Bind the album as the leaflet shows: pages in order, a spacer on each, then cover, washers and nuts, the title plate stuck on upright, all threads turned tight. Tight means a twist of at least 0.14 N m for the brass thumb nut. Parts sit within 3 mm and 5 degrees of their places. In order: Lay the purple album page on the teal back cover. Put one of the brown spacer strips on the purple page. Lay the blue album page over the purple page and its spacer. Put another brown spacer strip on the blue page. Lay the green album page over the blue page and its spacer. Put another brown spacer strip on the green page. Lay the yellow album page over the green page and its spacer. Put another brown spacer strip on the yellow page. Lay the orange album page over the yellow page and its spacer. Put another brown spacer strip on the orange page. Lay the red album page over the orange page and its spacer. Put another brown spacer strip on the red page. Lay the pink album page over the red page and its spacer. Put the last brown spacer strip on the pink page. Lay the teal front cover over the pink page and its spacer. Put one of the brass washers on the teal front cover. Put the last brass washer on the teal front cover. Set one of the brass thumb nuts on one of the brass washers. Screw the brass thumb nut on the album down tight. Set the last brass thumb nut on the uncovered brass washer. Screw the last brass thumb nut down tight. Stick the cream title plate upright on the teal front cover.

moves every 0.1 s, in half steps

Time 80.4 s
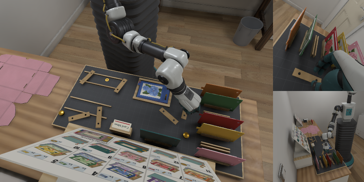C558 R551669332501600504587502450019t515529624i524564625m507564625r490540566l479539559e482626405

R513504500490490498500
hold
R499496502498500499500
hold
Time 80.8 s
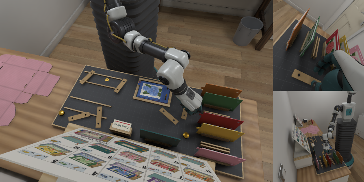C558 R553670332501600500589499454019t515529624i524564625m507564625r490540566l479539559e483626406

hold
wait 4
R499504504
R499516504
R499526504
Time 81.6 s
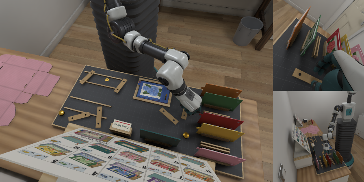C558 R553673332501600500589499454019t515529624i524564625m507564625r490540566l479539559e483626406

R499528502
R499522502
R499514502
R499504502
